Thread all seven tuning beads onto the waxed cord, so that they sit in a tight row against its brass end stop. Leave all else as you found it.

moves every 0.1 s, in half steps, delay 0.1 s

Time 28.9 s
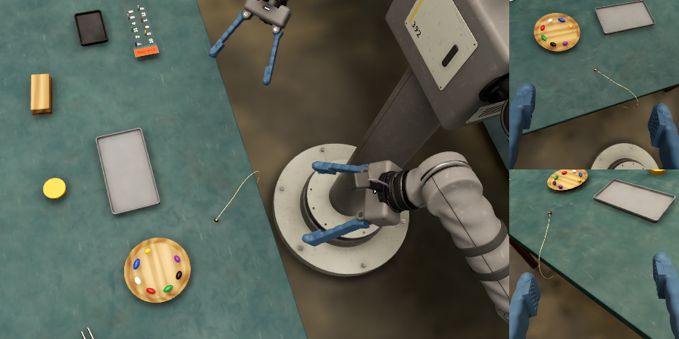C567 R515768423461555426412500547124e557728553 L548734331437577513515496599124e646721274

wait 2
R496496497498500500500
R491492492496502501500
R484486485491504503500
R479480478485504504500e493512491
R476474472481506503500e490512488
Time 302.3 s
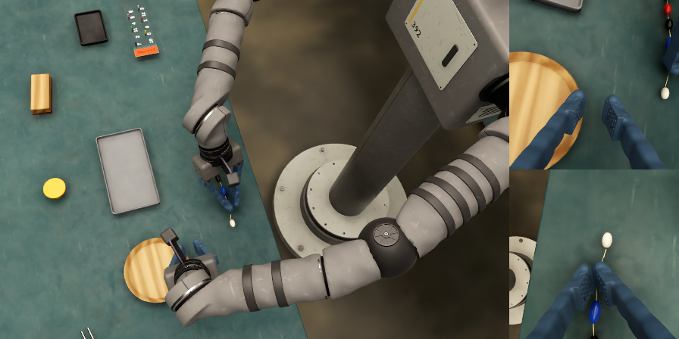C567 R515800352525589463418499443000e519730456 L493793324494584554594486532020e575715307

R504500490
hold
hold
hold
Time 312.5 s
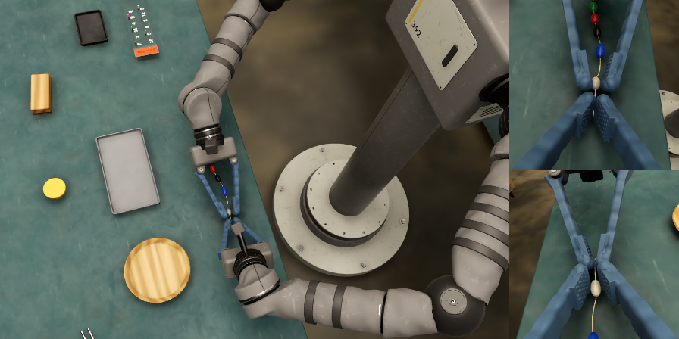C567 R515797345531545416406500465009e531759474 L516800341482567572597500524000e604723285

R500500502
R499502506502500500500 L502500500500496500500
R498504512506502501500 L502500498500494500500
R497506516508504503500 L504500499500492500500
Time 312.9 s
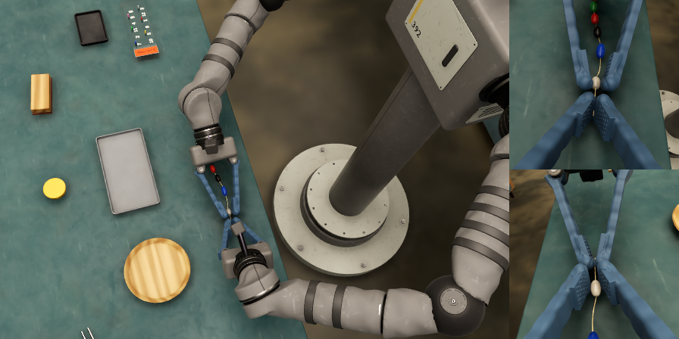C567 R515797345531545416406500465009e531758475 L516800341481567572597500525000e604723285

R495508517510504504500 L504500499500492500500
R495508517510504504500 L506500499500492500500
R495506517508504503500 L504500499500492500500
R497506518508504503500 L504500499500492500500
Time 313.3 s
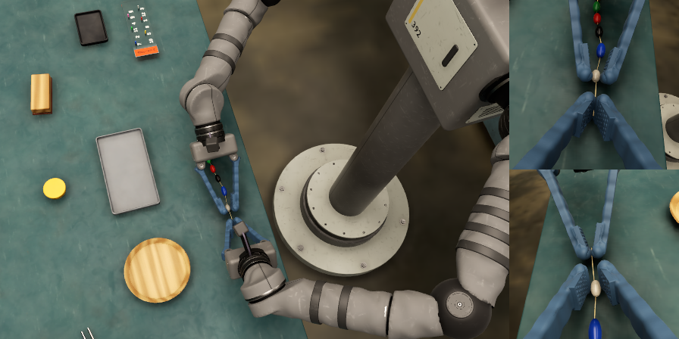C567 R514798348528550418405500468009e529757478 L517800341478567571596500529000e607722283

R495508517508504503517 L504500499500492500500
R496506512506502501500
R499502506
R500500502
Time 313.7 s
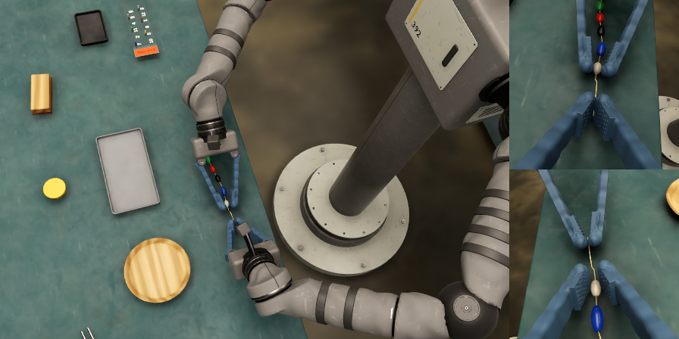C567 R513799350526553419405500469010e529756480 L517800341475567570594500533000e609722282

hold
hold
hold
hold
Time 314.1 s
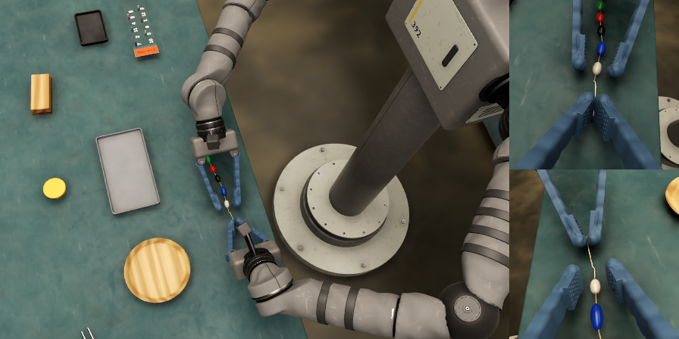C567 R513799351526554420405500469026e528755480 L517800341475567570594500533000e609722282

hold
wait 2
R502494500504500503500 L501500494
R500484502510500504500 L504500488
R497468506515500507500 L507500481
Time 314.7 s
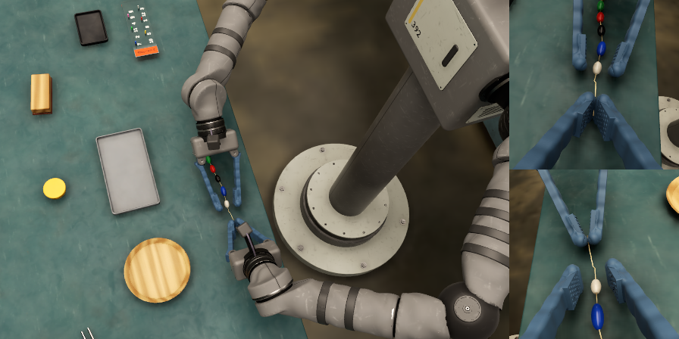C567 R513799351525555421405500469026e528754480 L517800340475567570594500533000e609722282

R494458511521498507540 L510500475
R493448517523498508540 L511500471
R493446521525498508540 L511500469e511492494
R490444527525500508535 L511500469
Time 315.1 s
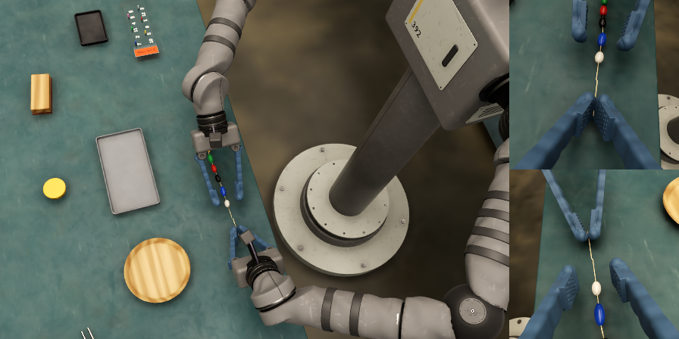C567 R513791353523566428405499469061e522744480 L519800335475567570594500533000e611722281

R487446530525500508500 L511500469
R486448534525498506500 L511500469
R486450536523498506500 L511498469
R486458534525498508500 L511500471
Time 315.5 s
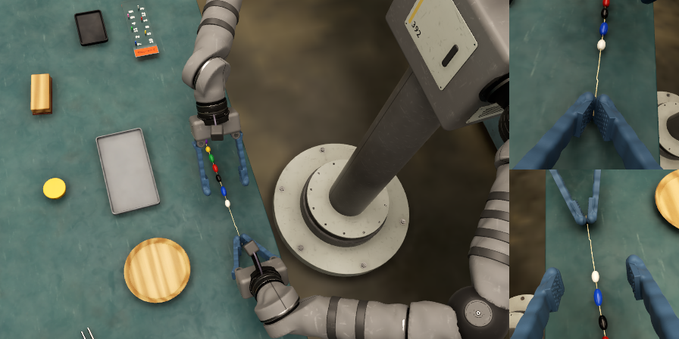C567 R510782358520576438405500468070e517732480 L521800330475567570594500534000e613721280

R489464531523498508500e485446492 L511500471
R492474523521498505500 L511500469
R493482515515498505500 L511500467
R496490510 L509500469
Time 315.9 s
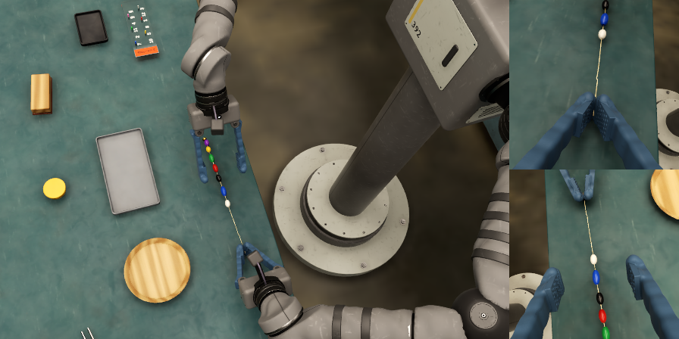C567 R509777363518583448405500468070e515724478 L523799325475567570594500533000e615721279

L511500469
L511500471
L511500469
L511500469
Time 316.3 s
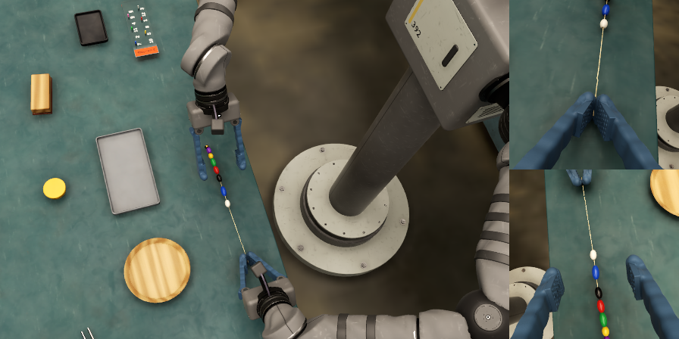C567 R508776363517584449405500467070e515723478 L525799320475567570594500533000e617721279

L511500469
L511500471
L508500473
L508500477
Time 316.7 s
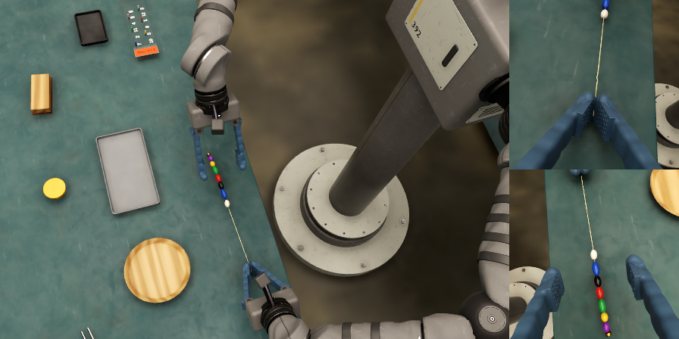C567 R508776363517584449405500467070e515723478 L526799315475567570594500533000e618721278

L507502481
L505502485
L504500490
hold
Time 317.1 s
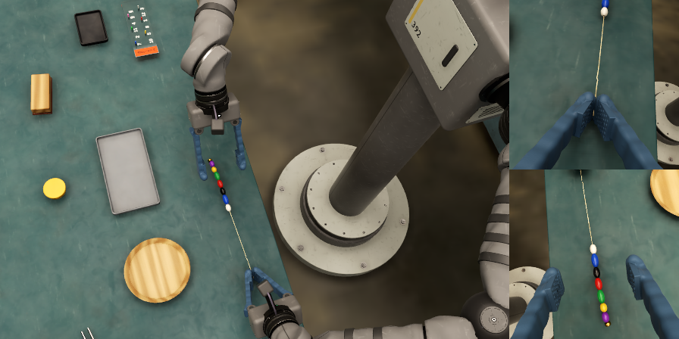C567 R508776363517584449405500467070e515723478 L527800312475567570594500533000e618721278

hold
hold
hold
L500502502
L499504504500500500514
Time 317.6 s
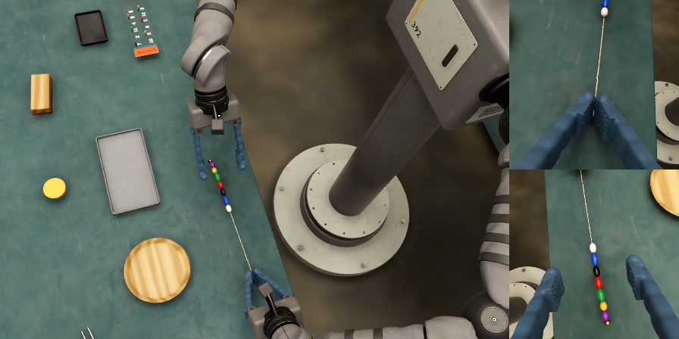C567 R508776363517584449405500467070e515723478 L527799312475567570594500533000e618721278

L499504506
hold
hold
hold
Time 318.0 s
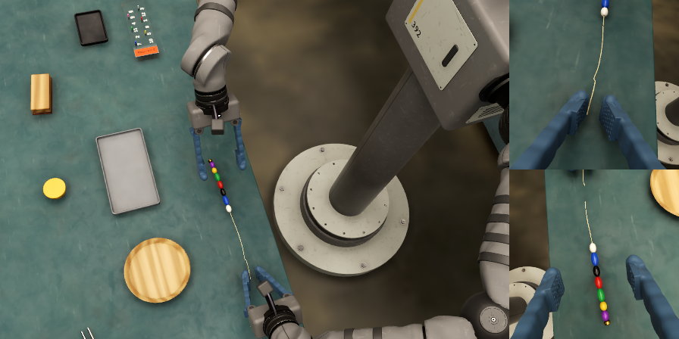C567 R508776363517584449405500467070e515723478 L527800313475567570594500533014e618721278

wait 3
L500500498
L502492490
L505482481500498500540
L510466473494494497540
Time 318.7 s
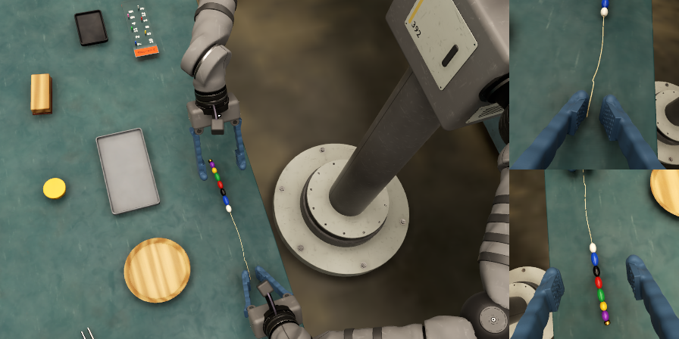C567 R508776363517584449405500467070e515723478 L527799312475567570594500533014e619720278

L515450468489488494540
L522424463480482489540e556432477
L531402460474474486532e569418477
L532398465470470485500
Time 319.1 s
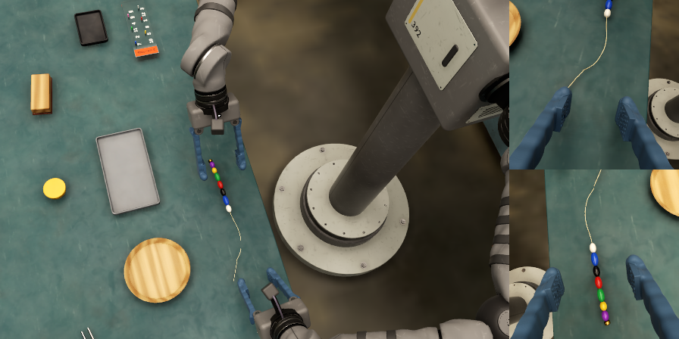C567 R508776363517584449405500467070e515723478 L530790307473573563591499540054e627711275

L531410471468470485500
L524434480474476486500
L514454486482482489500
L508474491489490492500
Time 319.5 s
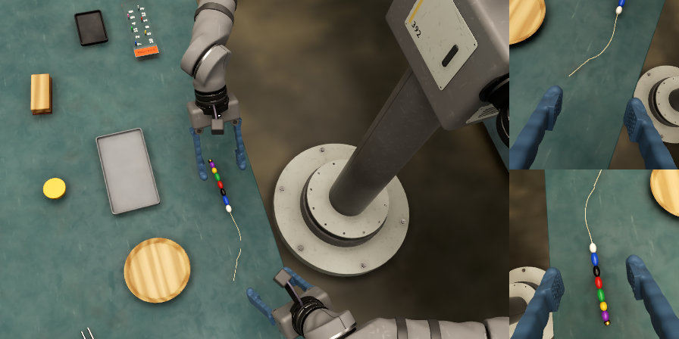C567 R508776363517584449405500467070e515723478 L535776302470584545584500555069e636702273

hold
L502496498498498498500
hold
hold
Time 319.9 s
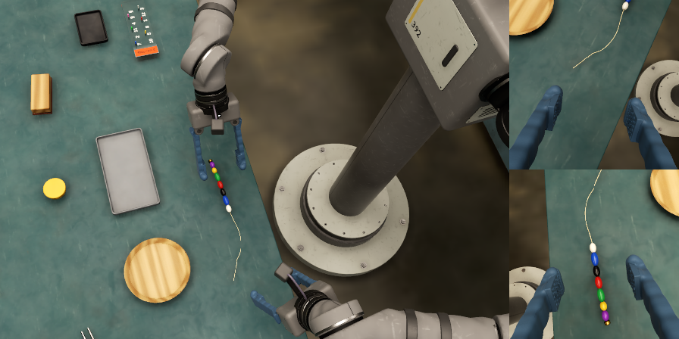C567 R508776363517584449405500467070e515723478 L536773301471587541582500558069e636701273

hold
hold
hold
hold
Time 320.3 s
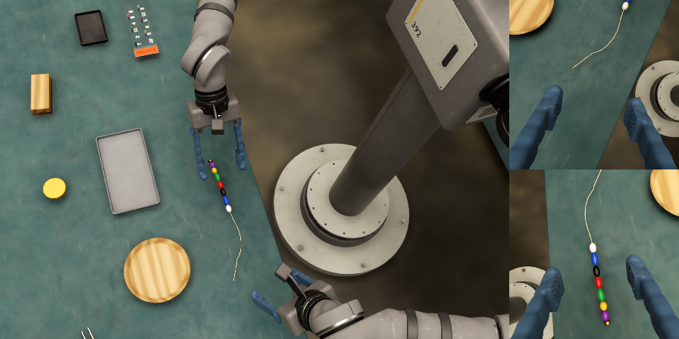C567 R508776363517584449405500467070e515723478 L536773301471587541582500558069e637701273

hold
hold
hold
hold
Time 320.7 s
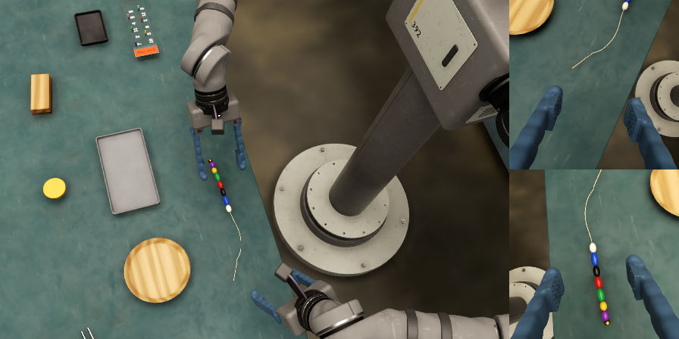C567 R508776363517584449405500467070e515723478 L536773301471587541582500558069e637701273

done
